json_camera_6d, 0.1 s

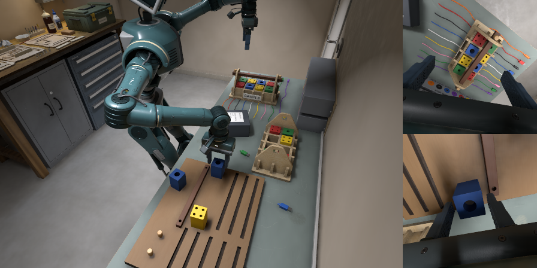R 62 106 912, 3 76 65, -93 -22 30, 55. L 219 -450 1194, 3 76 65, 5 -65 76, 110. Base. Camera 1599, -3 -76 -65
{"right": {"position": [0.062, 0.106, 0.912], "rotation": [-0.367, 0.610, -0.702, -0.930, -0.218, 0.296], "gripper": 0.055}, "left": {"position": [0.219, -0.450, 1.194], "rotation": [-0.998, -0.005, 0.058, 0.047, -0.647, 0.761], "gripper": 0.110}, "base": [0.000, 0.000, 0.000]}

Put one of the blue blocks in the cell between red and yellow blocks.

{"right": {"position": [0.062, 0.106, 0.912], "rotation": [-0.366, 0.616, -0.697, -0.930, -0.216, 0.298], "gripper": 0.017}, "left": {"position": [0.219, -0.450, 1.194], "rotation": [-0.998, -0.005, 0.058, 0.047, -0.647, 0.761], "gripper": 0.110}, "base": [0.000, 0.000, 0.000]}
